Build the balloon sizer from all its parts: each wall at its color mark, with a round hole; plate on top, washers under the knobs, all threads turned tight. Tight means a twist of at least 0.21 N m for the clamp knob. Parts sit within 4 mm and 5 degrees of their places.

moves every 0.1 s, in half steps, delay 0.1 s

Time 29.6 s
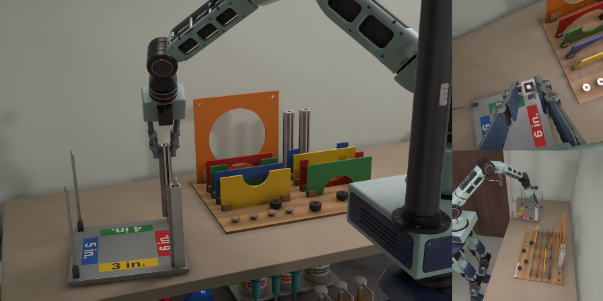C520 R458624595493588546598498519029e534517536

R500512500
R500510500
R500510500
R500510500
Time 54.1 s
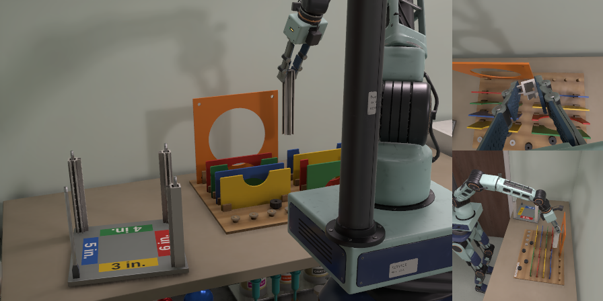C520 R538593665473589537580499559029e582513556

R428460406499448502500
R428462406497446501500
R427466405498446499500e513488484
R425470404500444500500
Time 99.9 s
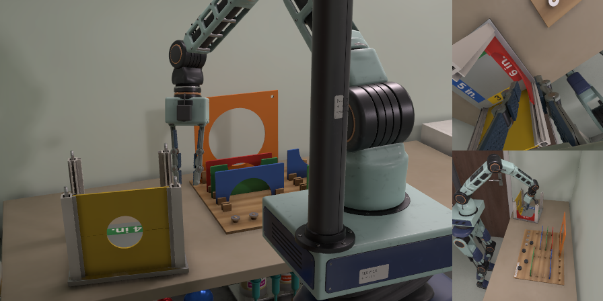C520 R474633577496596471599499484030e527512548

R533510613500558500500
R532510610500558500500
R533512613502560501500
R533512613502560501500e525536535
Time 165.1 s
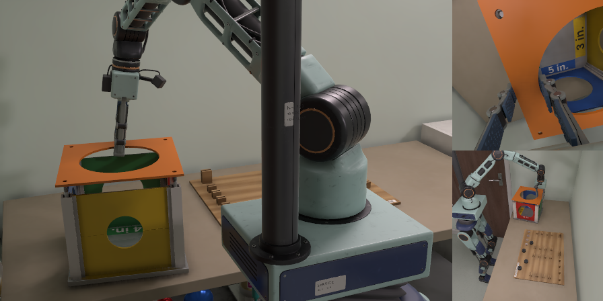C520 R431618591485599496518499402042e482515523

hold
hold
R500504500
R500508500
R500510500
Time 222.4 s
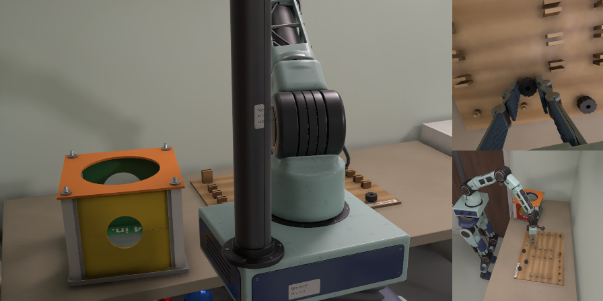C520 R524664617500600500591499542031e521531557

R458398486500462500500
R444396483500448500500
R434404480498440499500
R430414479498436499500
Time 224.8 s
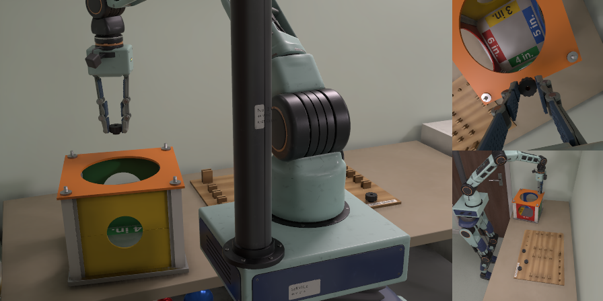C520 R428605589500600500400500495031e498512537

R422514477502438501500
R430514479501444503500
R439514483501452503500
R459510488500466500500
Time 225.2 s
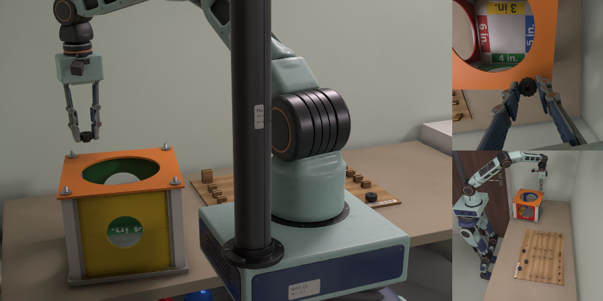C520 R411608584500600500412500452031e487521540

R475506492500480500500
R488504496502490501500
hold
hold
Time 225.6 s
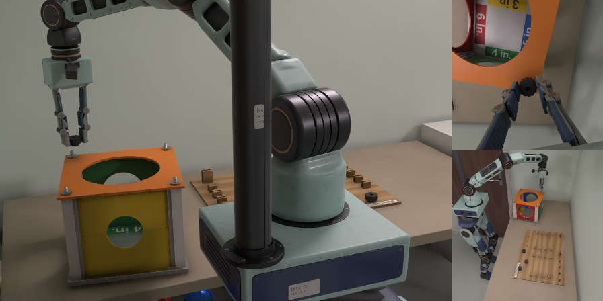C520 R406610583500600500420500440031e483525540

hold
R489506513497500501500
R480514521
R482522518
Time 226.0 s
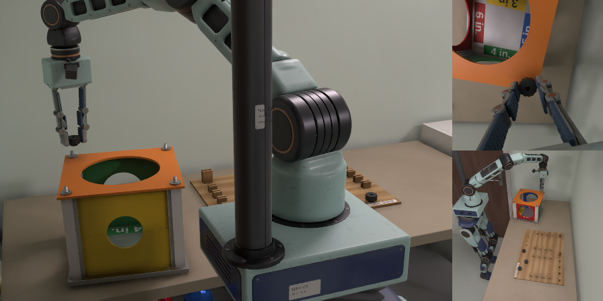C520 R405610584499600499420499440031e482526540

R492518507
R497508501
hold
hold
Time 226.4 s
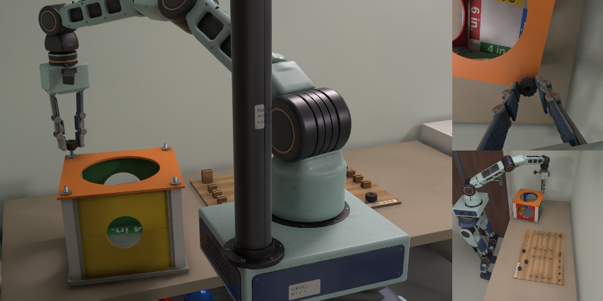C520 R403614586499600500420499440031e479531541

hold
R500498500500506500500
R500500500500538500500
R500502500498574499500
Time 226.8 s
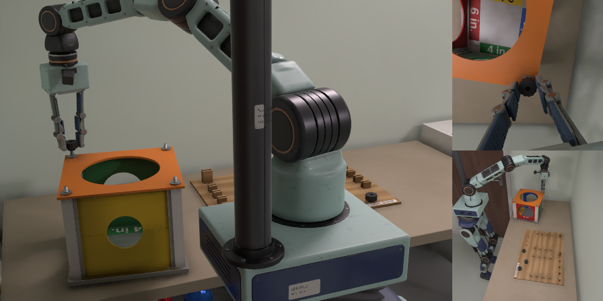C520 R403614586499600500417499445031e479531541

R500504500498588499500
R500504500500592500500
R501504498500592500500
R499502497499592502500
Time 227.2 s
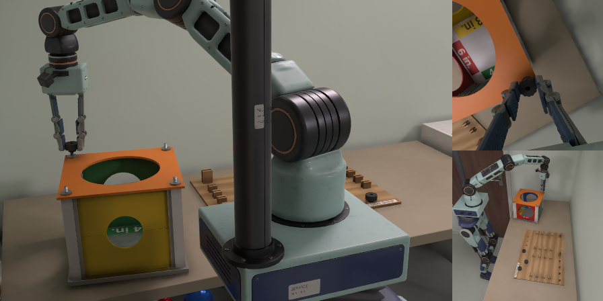C520 R403614586499600500400499508031e477530539

R500504500497592501500
R500504500498592499500
R500506500498592499500
R501504498498592499500
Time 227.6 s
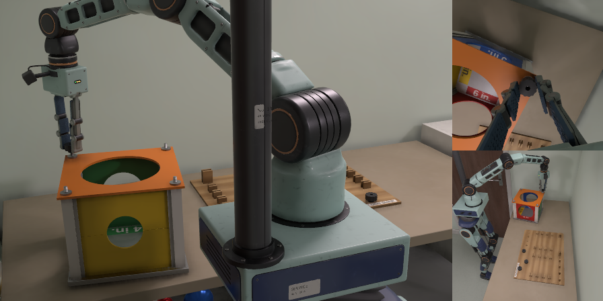C520 R403615586499600500429499570031e476528537

R501500498498590499500
R501502498498592499500
R502502496498592499500
R502504496497592501500
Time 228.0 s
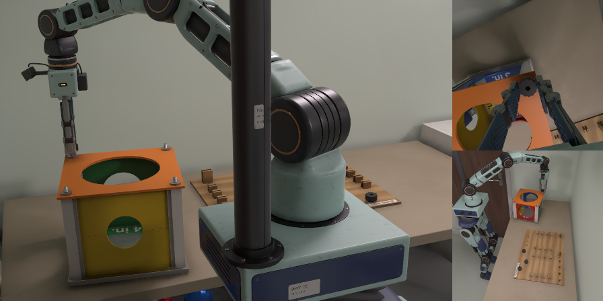C520 R403615586499600501490499599031e473527534

R502506496497592501500
R502506496496592498500
R501504494496592498500
R501504494496592500500
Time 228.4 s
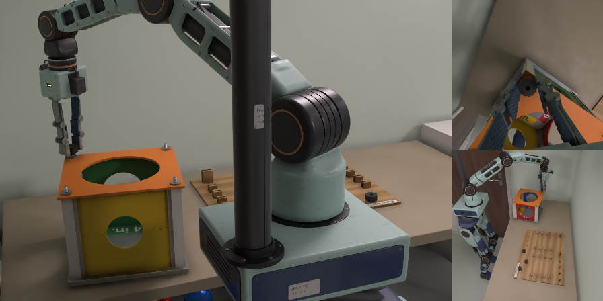C520 R403616586500600501556499583031e471527532

R501504494496592500500
R501504494496592500500
R501504494497592501500
R499506493497590501500
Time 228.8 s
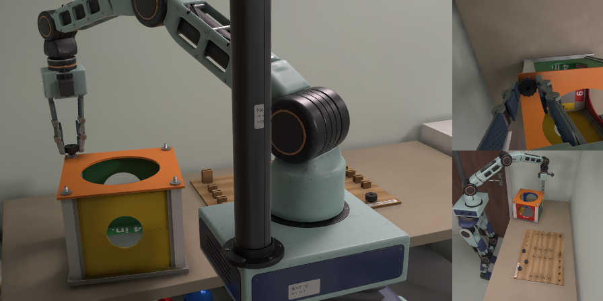C520 R403616587500600501596500528031e468527529

R499506493496592500500
R499504493496592500500
R499506493497592501500
R499506493497590501500
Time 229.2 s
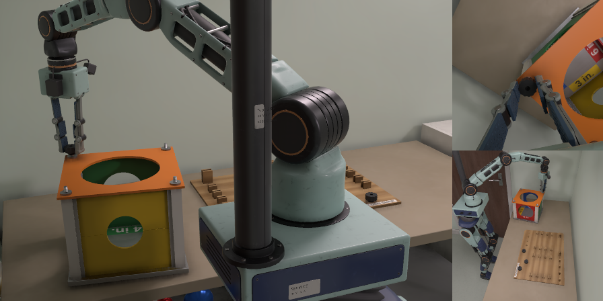C520 R403616587500600501592500460031e466528527

R498504495497592501500
R498504495497592501500
R498506495497592501500
R496506494496590500500
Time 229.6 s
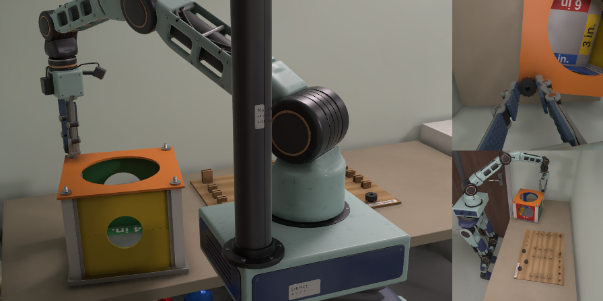C520 R403616587500600501544501410031e464528525

R496504494496590500500
R498504495496592500500
R498506495497592501500
R498504495496592500500
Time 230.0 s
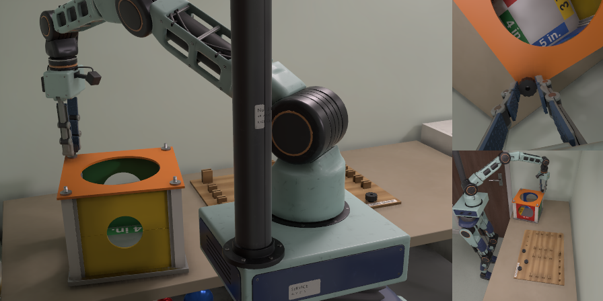C520 R403616587499600500477500403031e462529522

R498504495496570500500
R497504496498534499500
hold
hold
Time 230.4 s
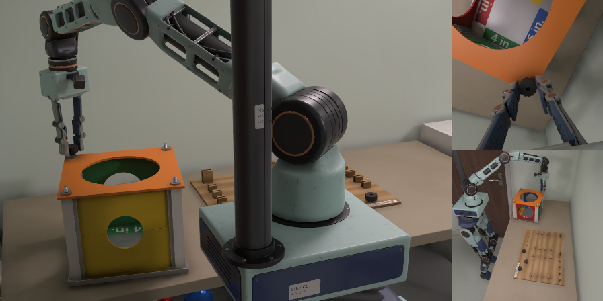C520 R403616586500600501439500421031e461530521

R500500500500500500500
hold
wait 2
R499502497498450499510
R499504497500400500509
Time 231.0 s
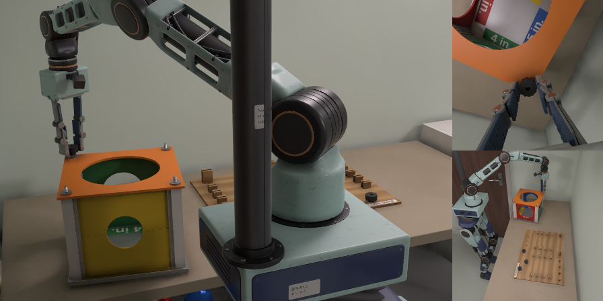C520 R403616586500600501442500418031e461530521

R499504497500382500500
R499500497503382499500
R500498500503384499500
R500498500500384500500
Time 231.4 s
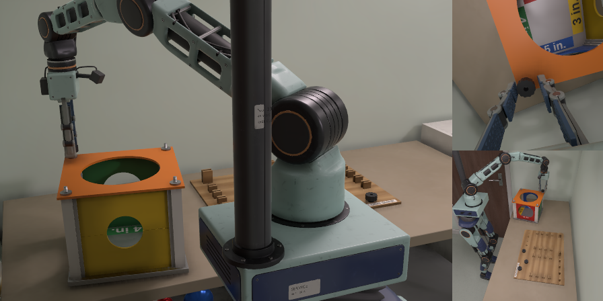C520 R403617586501600500526500404040e463529523

R501498503500382500500
R500500500503382499500
R500500500503382499500
R500500500502384501500
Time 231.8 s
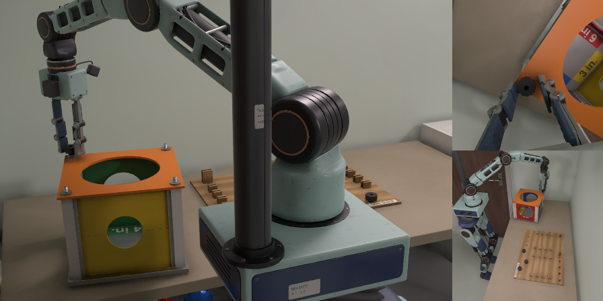C520 R403616586501600501591500459040e465528526

R501500503502382501500
R500500500501382498500
R500500500501384498500
R500500500503384499500
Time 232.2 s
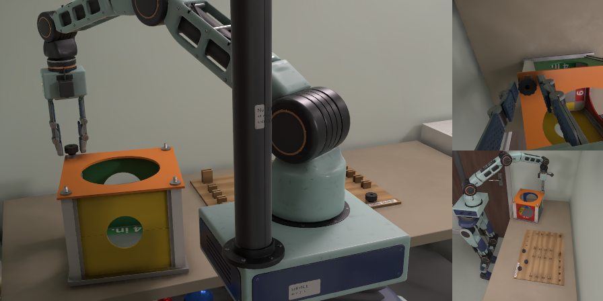C520 R403616586500600502589499545040e469527529

R500500500503382499500
R500498500503382499500
R500500500501384498500
R502500501501382498500
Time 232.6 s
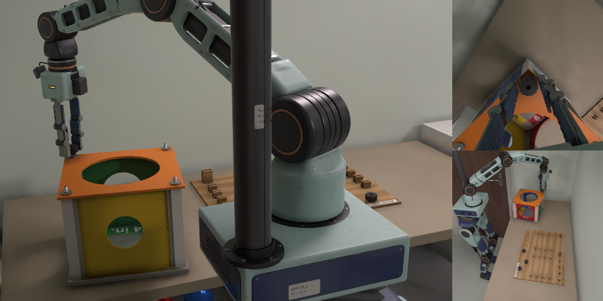C520 R403616586499600502522498598040e472527532

R500500500500382500500
R500500500502384501500
R500500500503384499500
R500500500503384499500
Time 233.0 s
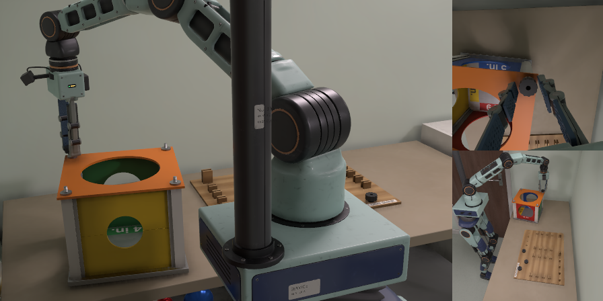C520 R403616586498600501438498579040e475527536

R500500500501382498500
R502500501501382498500
R500500500503382499500
R500500500503382499500
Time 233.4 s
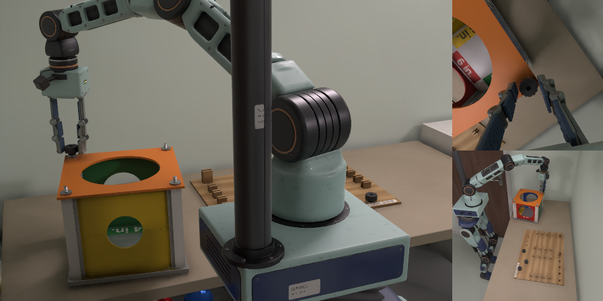C520 R403616586499600500400499502040e477530539

R500500500502384501500
R501500503500400500460
R502500501500482500500
R498500499500568500500
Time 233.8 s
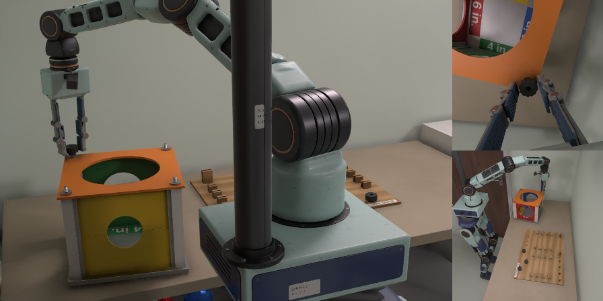C520 R403616586499600499425499433032e479532542

R500500500500610500500
R500500500497618501500
R500500500497618501500
R500500500497620501500
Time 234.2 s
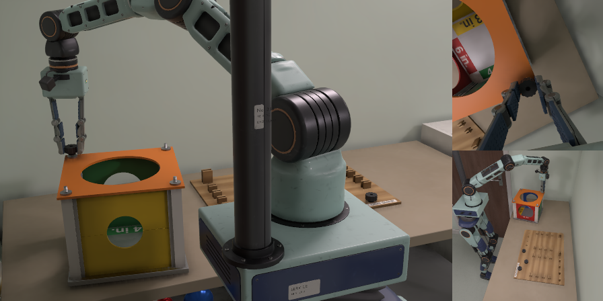C520 R403616586499600500400499507030e478530540

R502500501497618501500
R502500501497616501500
R503502499497618501500
R503502499497618501500
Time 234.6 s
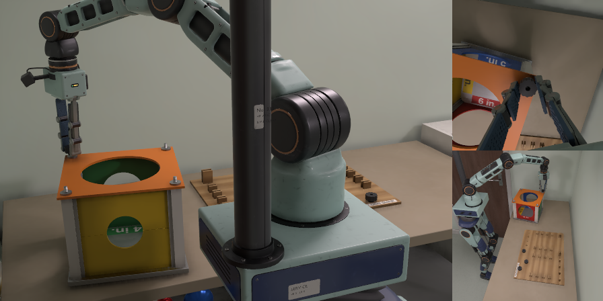C520 R403616586498600501442498581030e475528536

R503502499497618501500
R504502497498618499500
R504502497498618499500
R504502497496618500500
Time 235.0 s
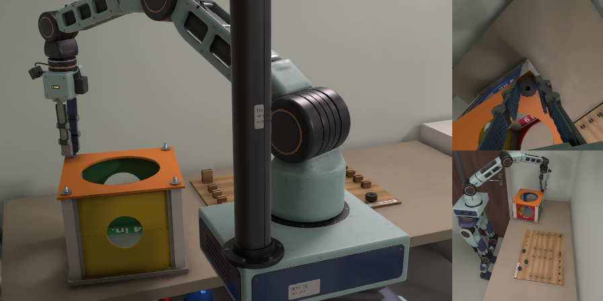C520 R403616586499600503527498596030e472526532

R502502496496618500500
R503502495496616500500
R503502495497618501500
R503504495496618503500
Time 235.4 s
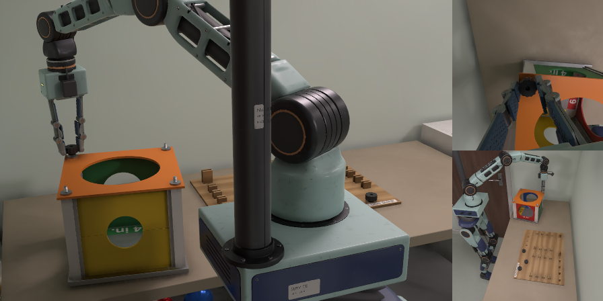C520 R403616587500600503592499540030e469527529

R501504494495618502500
R501504494495616502500
R501504494497618501500
R499504493497618501500
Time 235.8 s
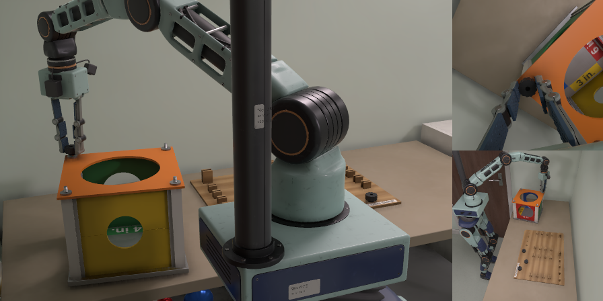C520 R403616587501600501589500455030e466528526

R499504493497618501500
R499504493496616503500
R499504493497618501500
R498504495497616501500
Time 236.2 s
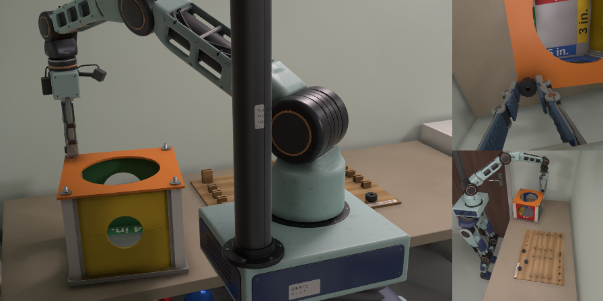C520 R404616587500600501521501402030e463529524

R498504495496616500500
R498504495496610500500
R498504495497568501500
R497504496497524501500
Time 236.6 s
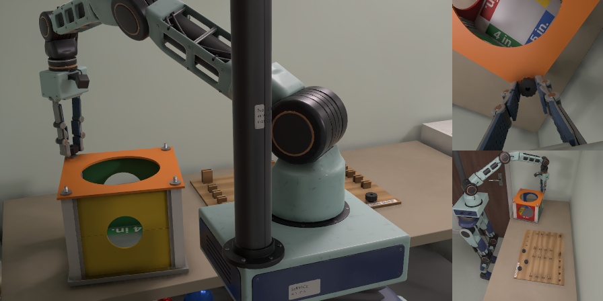C520 R404616586500600501443501418030e461530521

hold
hold
R497504496497450501510
R497504496497400501500
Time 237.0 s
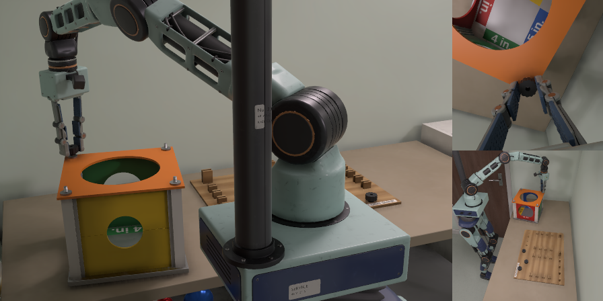C520 R404616586500600501443501418030e460530521

R497504496500382500500
R500500500502380501500
R500500500500382500500
R500500500500382500500
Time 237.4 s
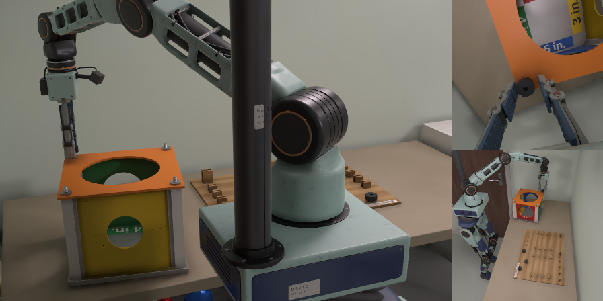C520 R403617586500600500526500403040e462529523

R500500500500382500500
R500498500502382501500
R502498501503382499500
R500500500501384498500
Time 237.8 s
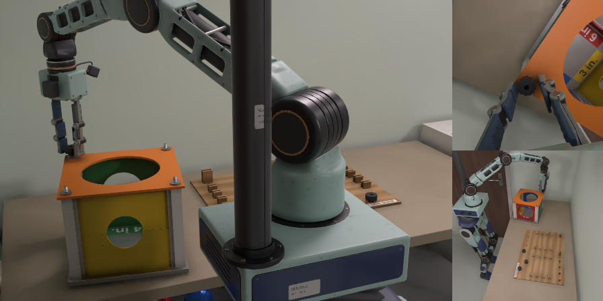C520 R403617586501600501591499459040e465529526

R499500502500384500500
R500500500500382500500
R502498501503384499500
R500500500503384499500
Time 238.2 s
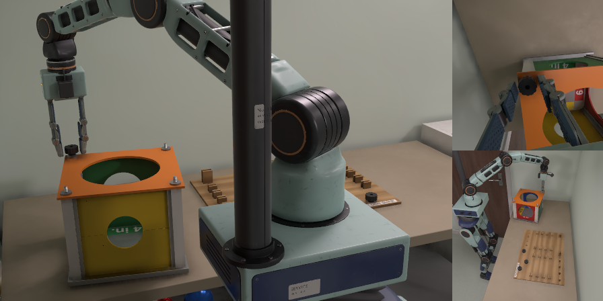C520 R403617586501600501589499545040e468528529

R500502500500382500500
R500500500500384500500
R502500501501382498500
R500500500503382499500
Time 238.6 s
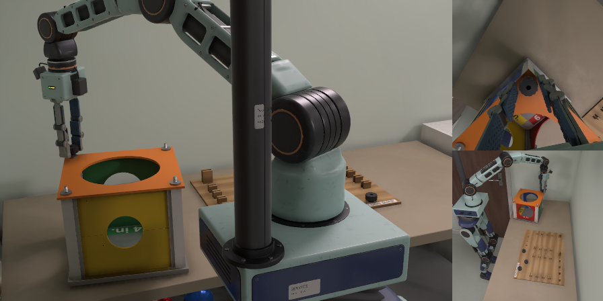C520 R403617586500600502522499598040e471527532

R500500500502384501500
R500498500501384498500
R500500500501382498500
R498502499500384500500
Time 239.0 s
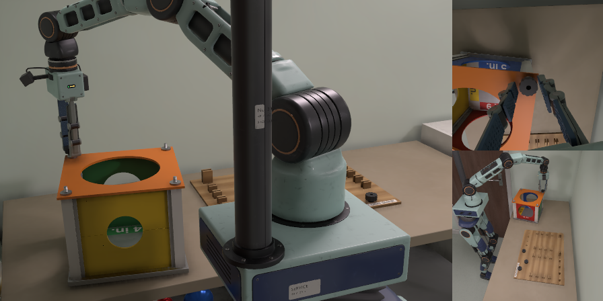C520 R403617586500600501438499578040e474528535

R501500503502384501500
R502498501503384499500
R500500500501382498500
R500500500500382500500
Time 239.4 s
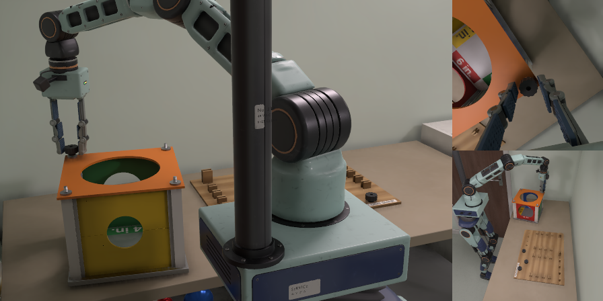C520 R403617586499600501400499502040e477529539

R501500503502384501500
R500500500503400499460
R499502497500480500500
R498502499497568501500
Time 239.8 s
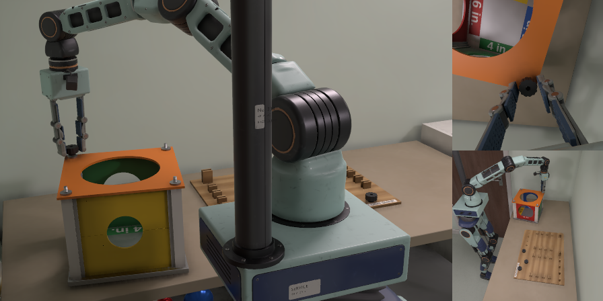C520 R403617586499600500425500433032e479532542

R498500499497610501500
R500500500500618500500
R500500500500618500500
R500500500499618502500
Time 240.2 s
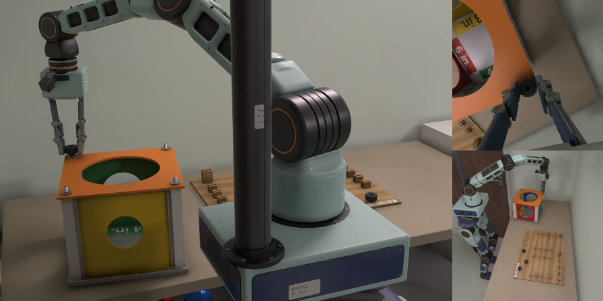C520 R403617586499600501400499507031e477530539

R500500500497618501500
R501500498497618501500
R501500498499616502500
R501500498498618499500
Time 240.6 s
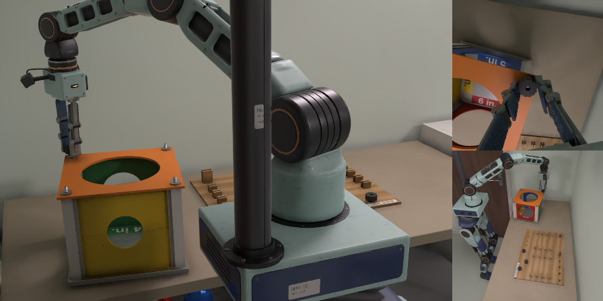C520 R403617586499600501443498582031e475528536

R501502498498618499500
R502502496497616501500
R502502496497618501500
R502502496497616501500
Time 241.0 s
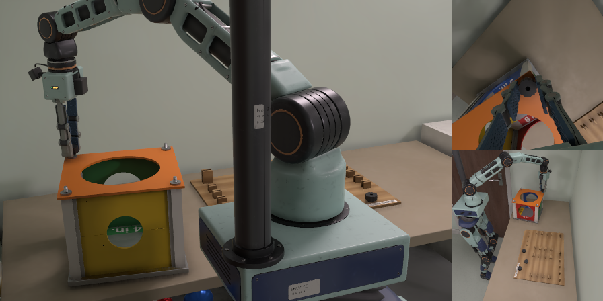C520 R403617586499600502527498596031e472527532

R502502496496616500500
R503502495496616500500
R501502494497618501500
R501502494497618501500
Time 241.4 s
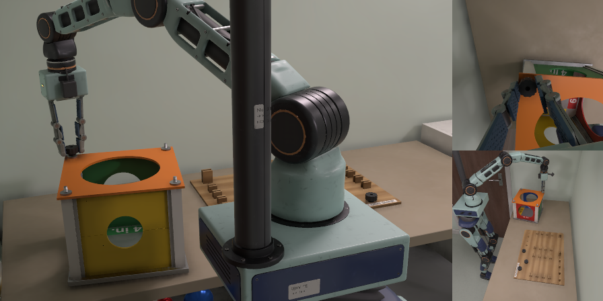C520 R403617587501600502592499540030e468528529

R501502494496618500500
R501502494496616500500
R499502493497616501500
R499502493497616501500
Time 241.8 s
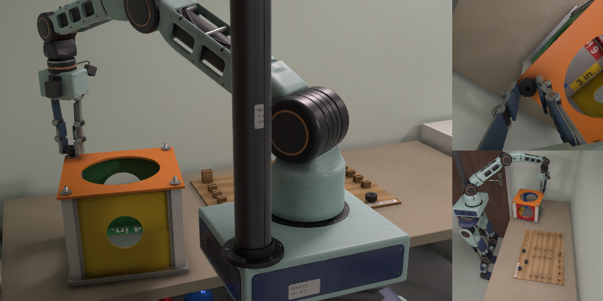C520 R403617587501600501589499454030e465529527

R499502493497618501500
R499502493497618501500
R499502493497618501500
R499502493497618501500
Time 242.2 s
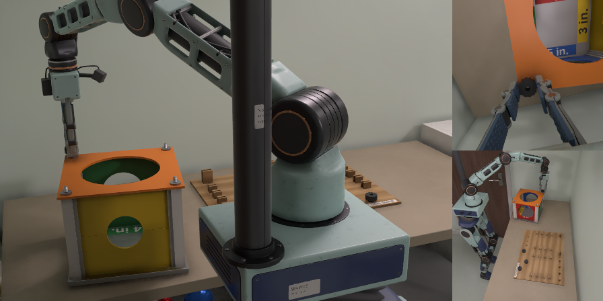C520 R403617587500600500521500402030e463529524

R496504494496616500500
R496504494496608500500
R498504495498568499500
R498502495498524499500
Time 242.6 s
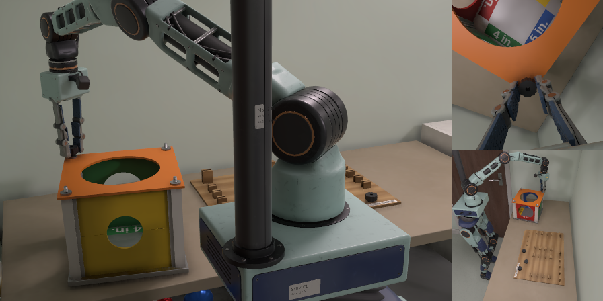C520 R403617586499600501443500418030e461530521

hold
hold
R498502495498448499510
R498502495500400500500
